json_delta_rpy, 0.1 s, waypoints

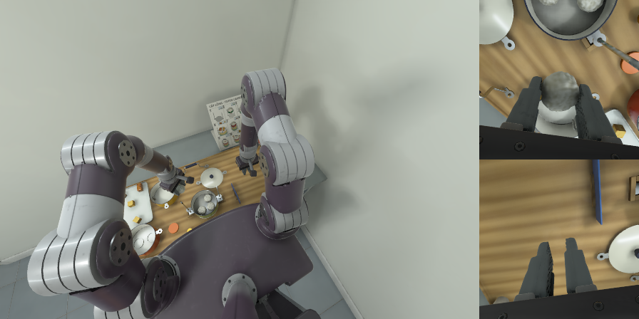R 337 -238 161, -1 0 -100, 4 100 0, 18. L 395 88 160, 1 1 -100, -66 76 0, 42. Base. Camera 4 -32 887, 47 -24 -85, -45 -89 0

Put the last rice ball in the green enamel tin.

{"right": {"position": {"x": 0.3, "y": 0.6, "z": 0.1}, "rotation": {"roll": 0.1, "pitch": -0.1, "yaw": 0.2}}, "left": {"position": {"x": -24.2, "y": -25.2, "z": -10.2}, "rotation": {"roll": -0.5, "pitch": 0.6, "yaw": -0.5}, "grip": 0.43}, "base": {"forward": 0.2, "left": -0.5, "turn_left": 0.0}}
